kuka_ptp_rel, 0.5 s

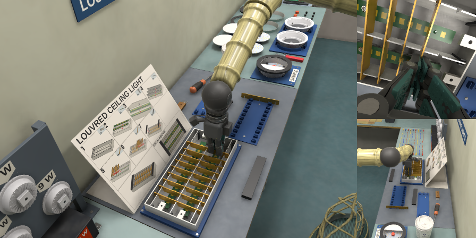R joints 101 19 64 101 96 66 -94, 689 66 54, 1 0 -100, -12 -99 0, 1. Torso joints 606. Camera 515 742 812, 31 -69 -66, -94 -34 -8

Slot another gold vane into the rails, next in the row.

PTP_REL {A1 -0.81, A2 -0.23, A3 -0.56, A4 -0.35, A5 -0.74, A6 -0.70, A7 0.12}
GRIP(0.0)
